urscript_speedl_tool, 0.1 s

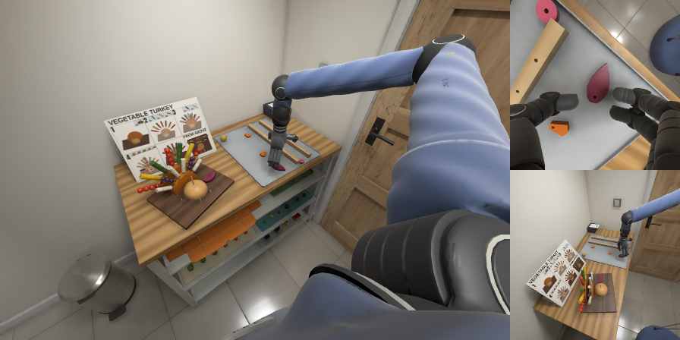R 108 619 711, 0 100 -1, -32 0 -95, 45, tips 0 -35 158, 15 33 160, -15 33 160. Base. Camera 666, 0 69 72, 100 0 0

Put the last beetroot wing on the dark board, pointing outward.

speedl(in_tool([0.005, 0.005, -0.004, -0.01, 0.00, 0.20]), a=5)
rq_move(179)
set_thumb([0.000, 0.000, 0.000])
set_index([0.000, 0.000, 0.000])
set_middle([0.000, 0.000, 0.000])
set_base([0.000, 0.000, 0.00])
